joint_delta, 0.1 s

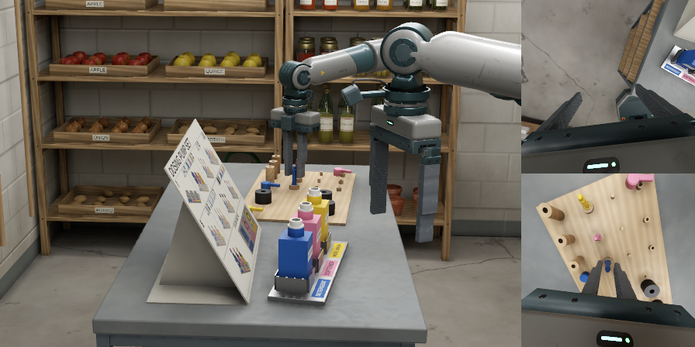R joints 79 90 -87 100 -91 82 -23, 437 -643 55, 0 0 -100, -54 84 0, 28. L joints 106 42 -94 82 -79 99 -140, 674 310 255, 0 0 -100, 0 -100 0, 128. Torso joints 709. Base. Camera 1323 1401 679, -35 -90 -27, -93 36 0

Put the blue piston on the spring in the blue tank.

R500500500500500501502500 B500500500
